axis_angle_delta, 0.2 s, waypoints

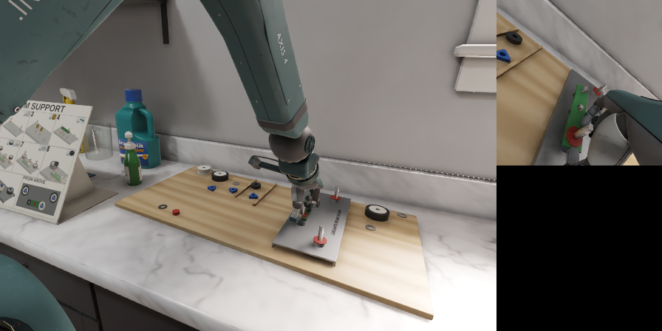R 625 -20 44, 1 0 -100, 100 -6 1, 23, tips 16 20 107, 17 72 107, 7 44 68. Base. Camera 103 -232 362, 76 55 -34, 60 -80 3

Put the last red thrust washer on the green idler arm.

position: 0.0 0.0 1.3; rotation: 0.16 0.94 0.31 0.2; gripper: 2.3; thumb: 0.0 0.0 -0.1; index: 0.0 0.2 0.0; middle: 0.0 -0.1 0.6
base: 0.0 0.0 0.0
